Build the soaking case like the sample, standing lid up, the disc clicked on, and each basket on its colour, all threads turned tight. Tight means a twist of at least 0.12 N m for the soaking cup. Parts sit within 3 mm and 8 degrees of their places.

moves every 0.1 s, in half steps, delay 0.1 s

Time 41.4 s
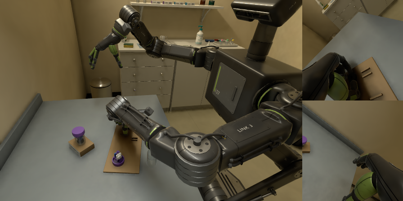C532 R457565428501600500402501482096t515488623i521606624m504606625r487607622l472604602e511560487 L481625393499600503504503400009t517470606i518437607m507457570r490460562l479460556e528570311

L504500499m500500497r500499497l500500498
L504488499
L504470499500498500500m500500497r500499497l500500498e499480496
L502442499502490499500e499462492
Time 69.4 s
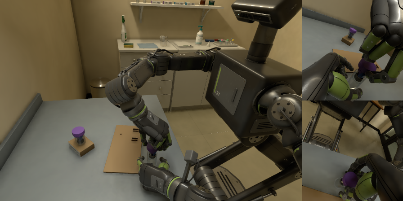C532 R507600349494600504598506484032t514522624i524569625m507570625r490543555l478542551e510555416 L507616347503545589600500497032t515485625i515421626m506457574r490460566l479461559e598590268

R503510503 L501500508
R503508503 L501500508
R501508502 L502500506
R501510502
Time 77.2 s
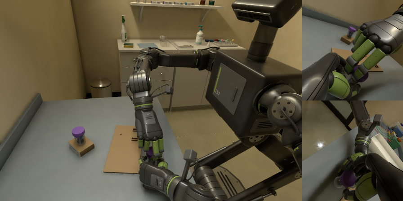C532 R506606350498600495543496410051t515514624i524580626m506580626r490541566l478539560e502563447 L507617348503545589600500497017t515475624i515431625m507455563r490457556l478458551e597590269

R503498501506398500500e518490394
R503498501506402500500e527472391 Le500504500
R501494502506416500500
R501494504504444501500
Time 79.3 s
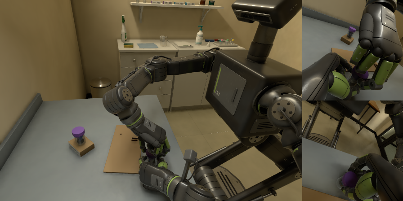C532 R507608350500600500598500483036t515521625i524572626m506572626r490540566l479539560e509563418 L507617348503545589600500497017t516475624i515431625m507455563r490457556l478458551e597591269

Rt504536486i498483495m500484494r500500497l501500497
Rt504536486i498480495m499481494r500500497
R503498501r500500497l501501497
Rr500500497
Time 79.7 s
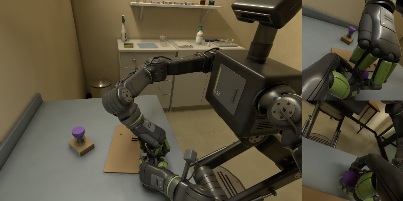C532 R506608350500600500598500483032t515525623i524572625m506572624r490540563l479539557e509563418 L507617348503545589600500497017t516475624i515431625m507455563r490457556l478458551e597591269

Rt504536486r500500497l500500498
Rr500501497l500500498
hold
R501498502500504500500
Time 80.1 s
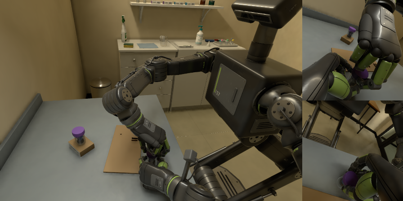C532 R506608350500600500598500483032t515524624i524571625m506571625r490540559l479540554e509563418 L507617348503545589600500497017t516475624i515431625m507455563r490457556l478458551e597591269

R501498502500526500500r500501498l500501499
R501500502498554501500e476502559
R501500504499580503500
R499500504499596503500r499501499l500501499e473486603
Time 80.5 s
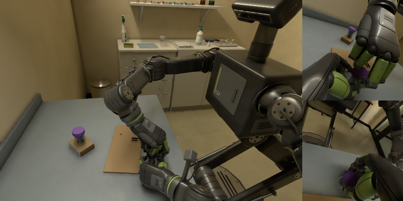C532 R507608350500600500593500464032t515524624i524571625m506571625r490541557l479541552e507564424 L508617348503545589600500497017t516475624i515431625m507455563r490457556l478458551e597590269

R501500502497600503500
R501500502497598503500
R501498502496590501500e498440554
R501498502498578501500e506418530
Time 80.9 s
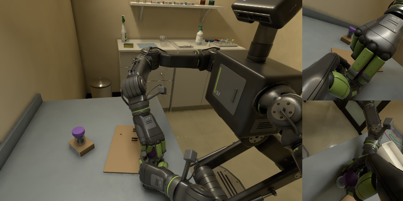C532 R507608350499600501554501416031t515524624i524571625m506571625r490542556l478541551e503559443 L507617348502545589600500497017t515475624i515431625m507455563r490457556l478458551e597591269

R500498500498570501500
R500498500498568501500
R501498502498566501500e515442488
R500498500498566501500e505482490
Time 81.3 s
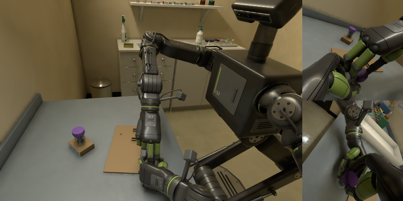C532 R507608350499600500494500400031t515524624i524571625m506571625r490542556l478542551e505542447 L507617348502545589600500497017t516475624i515431625m507455563r490457556l478458551e597591269

R500496500498574501500e494528483
R498496501498590501500e494538464 Lt501478494i503525492
R499494498499602503500
R499494498499604503500
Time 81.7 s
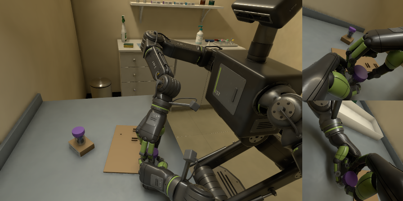C532 R507609350500600501441501419032t515524624i524571625m506571625r490542556l478542551e504544443 L507617348503545589600500497017t516475624i515431625m507455563r490457556l478458551e597591269

R499494498497606503500e514528412
R500494500499606503500e515560410
R500494500498608501500
R501496502500608500500e536518409
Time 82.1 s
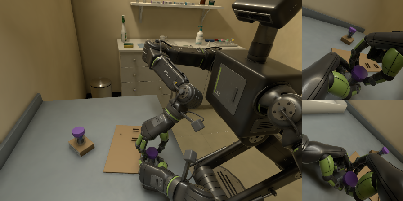C532 R507609350500600500401500483032t515524624i524571625m506571625r490542556l478542551e507550426 L507617348502545589600500497017t516475624i514431625m507455563r490457556l478458551e597591269

R501494502501586502500t506537485m500483493r500501500
R501494502503546501500
hold
hold
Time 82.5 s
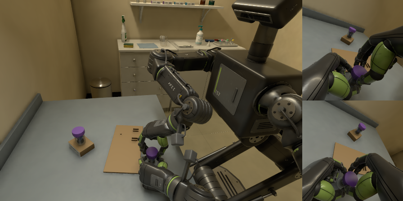C532 R507609349500600501409499541032t515524624i524571625m506571625r490543556l478542551e512554412 L507617348502545589600500497017t516475624i514431625m507455563r490457556l478458551e597591269

hold
hold
R501494502501498502500t502521494i498489498m500490497
R501494502499496503500t500502500i500499500m500499500
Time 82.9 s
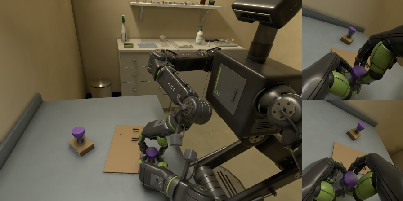C532 R507609350500600501409500541032t515524624i524571625m506571625r490543556l478542551e513554412 L507617348502545589600500497017t516475624i514431625m507455563r490457556l478458551e597591269

R501496502498494501500t500498500i500502500m500502500 Lt499479494
R501496502500492500500t500497500i500504500m500504500
R503496501500488500500t500492500i500509500m500509500r500499502l500499501e499486504
R503496501500482500500t500492500i500506500m500508500r500500504
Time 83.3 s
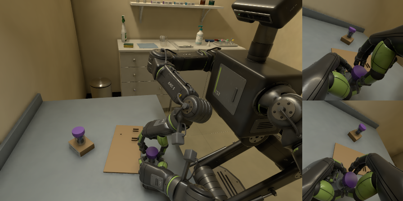C532 R507609350499600500408499538037t515520624i524573625m506573625r490543556l478542551e512553413 L507617348502545589600500497017t515475624i514431625m507455563r490457556l478458551e597591269

R501494502500466500500t500494500m500503500r500499503l501498505
R499492503500444500500t500499500r500498506l501499504
R499492503502420499500t500501500i499500500e472502565
R501494502502404499500r500499505l500500502e467518586
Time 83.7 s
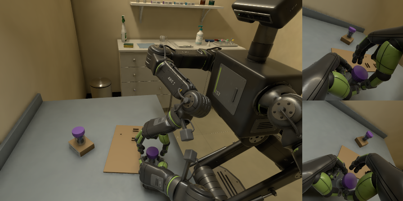C532 R507608349499600500401499512052t515513624i524579625m506580626r490541561l479539555e510550419 L507617349502545589600500497017t515475624i515432625m507455563r490457556l478458551e597591269

R501496502500396500500r500500502
R501498502500394500500r500500502l500500502
R499498503500396500500
R499500504501398497500l500500502e490514574
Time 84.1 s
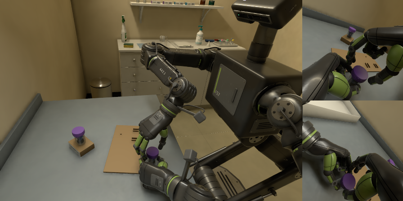C532 R507607350499600501414499449051t515514624i523580625m506580626r490540565l478539557e504554437 L507617349502545589600500497017t515475624i515432625m507455563r490457556l478458551e597591269

R501500504501406497500
R501498502499416498500l501500501
R501500502499422498500
R499500503499422498500
